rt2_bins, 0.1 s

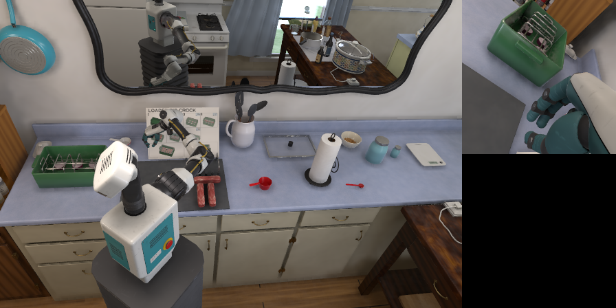R 469 -529 161, 13 11 -99, 75 64 17, 10, tips 15 34 125, 24 60 126, 7 60 126, -10 40 66, -22 39 60. Base. Camera -557 388 1312, 37 -65 -66, -83 -55 7

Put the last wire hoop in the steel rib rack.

0 128 129 128 128 128 128 227 128 128 128 128 128 128 128 128 128 128 128 128 128 128 128 116 117 125
